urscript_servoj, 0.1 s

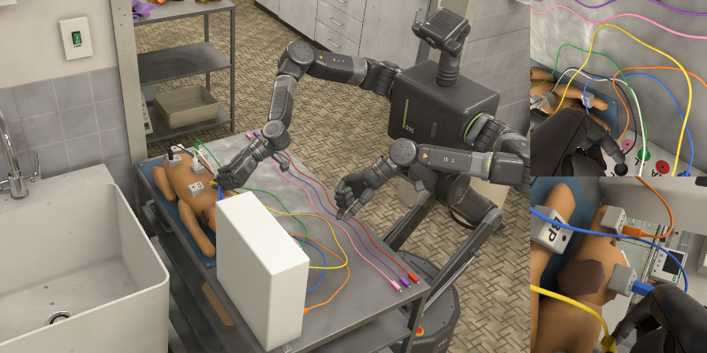R joints 114 26 -124 81 -138 46 -162, 715 -202 132, 58 -63 -52, 68 72 -12, 2, tips 16 35 124, 16 58 126, 6 45 62, -10 42 56, -22 41 51. L joints 125 47 -112 114 76 -49 -55, 556 161 195, 86 23 -46, 9 81 58, 10, tips 15 -29 124, 15 -65 125, 6 -43 74, -10 -40 66, -21 -39 59. Torso joints 241. Base. Camera 1388 915 1141, -48 -64 -60, -81 58 4
servoj([1.9856, 0.4494, -2.1717, 1.4170, -2.4128, 0.7986, -2.8346]) # right
rq_move(250) # right
set_thumb([0.016, 0.035, 0.124]) # right
set_index([0.016, 0.058, 0.126]) # right
set_middle([0.006, 0.045, 0.062]) # right
set_ring([-0.010, 0.042, 0.056]) # right
set_little([-0.022, 0.041, 0.051]) # right
servoj([2.1790, 0.8134, -1.9581, 1.9826, 1.3242, -0.8594, -0.9594]) # left
rq_move(229) # left
set_thumb([0.015, -0.029, 0.124]) # left
set_index([0.015, -0.065, 0.125]) # left
set_middle([0.006, -0.043, 0.074]) # left
set_ring([-0.010, -0.040, 0.066]) # left
set_little([-0.021, -0.039, 0.059]) # left
set_torso([0.241])
set_base([0.000, 0.000, 0.0000])

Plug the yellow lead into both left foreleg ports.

servoj([1.9811, 0.4802, -2.1177, 1.4243, -2.3863, 0.8277, -2.7306]) # right
rq_move(255) # right
set_thumb([0.018, 0.051, 0.118]) # right
set_index([0.019, 0.041, 0.120]) # right
set_ring([-0.011, 0.043, 0.055]) # right
set_little([-0.021, 0.041, 0.051]) # right
set_thumb([0.015, -0.029, 0.125]) # left
set_ring([-0.010, -0.040, 0.065]) # left
set_base([0.000, 0.000, 0.0003])
